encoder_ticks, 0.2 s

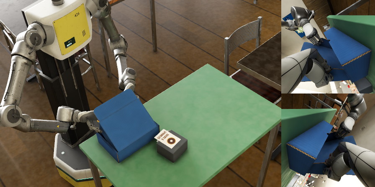R joints 30 61 -97 108 -80 -65 52, 486 -225 129, 97 -24 -10, 24 97 6, 0, tips 16 34 133, 23 46 133, 4 48 133, -11 60 129. L joints -1 19 -43 100 -48 4 -23, 532 -1 132, 98 -18 -10, 17 98 -6, 0, tips 16 -34 133, 23 -47 133, 6 -48 134, -11 -60 130. Torso joints 840. Base. Camera 1500 -996 1536, -50 53 -69, 77 63 -8
2390,2743,948,3282,1136,1309,2641,0,16,34,133,23,46,133,4,48,133,-11,60,129,2034,2263,1557,3184,1502,2094,1785,0,16,-34,133,23,-47,133,6,-48,134,-11,-60,130,840,0,0,2048

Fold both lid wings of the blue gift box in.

2378,2719,948,3242,1101,1284,2648,0,17,64,121,19,31,125,5,41,129,-11,60,129,1981,2189,1632,3135,1462,2200,1725,0,19,-66,120,19,-30,124,5,-42,130,-11,-59,130,841,0,0,2048
